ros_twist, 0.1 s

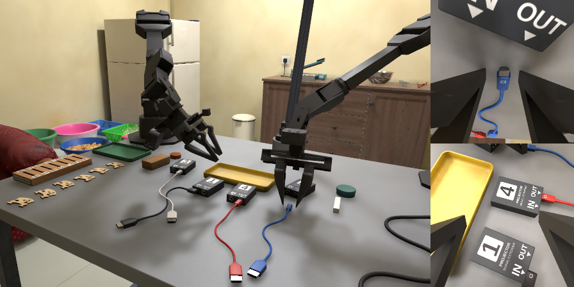R 369 -84 871, -14 67 -73, 95 29 8, 59. L 368 98 795, 50 4 -87, -8 100 1, 27. Camera 1028 235 1122, -86 -42 -29, -44 90 1

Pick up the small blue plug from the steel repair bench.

right_twist: {linear: {x: -0.003, y: -0.003, z: 0.002}, angular: {x: 0.00, y: 0.00, z: 0.00}}
right_gripper: {position: 0.047}
left_twist: {linear: {x: 0.000, y: -0.004, z: 0.000}, angular: {x: 0.00, y: 0.00, z: 0.00}}
left_gripper: {position: 0.019}
